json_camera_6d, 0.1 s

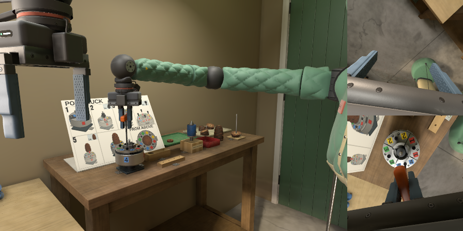R -174 35 856, 1 99 16, 99 1 -12, 15. L -168 5 331, 1 99 16, 30 -15 94, 110. Base. Camera 350, -1 -99 -16
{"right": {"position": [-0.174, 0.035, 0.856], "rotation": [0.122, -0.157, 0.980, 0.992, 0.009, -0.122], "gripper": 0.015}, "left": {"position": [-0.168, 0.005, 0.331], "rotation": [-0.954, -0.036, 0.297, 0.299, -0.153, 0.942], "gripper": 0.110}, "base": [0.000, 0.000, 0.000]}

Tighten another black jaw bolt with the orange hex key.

{"right": {"position": [-0.173, 0.035, 0.856], "rotation": [-0.375, -0.142, 0.916, 0.927, -0.069, 0.368], "gripper": 0.000}, "left": {"position": [-0.168, 0.005, 0.331], "rotation": [-0.954, -0.036, 0.297, 0.299, -0.154, 0.942], "gripper": 0.110}, "base": [0.000, 0.000, 0.000]}
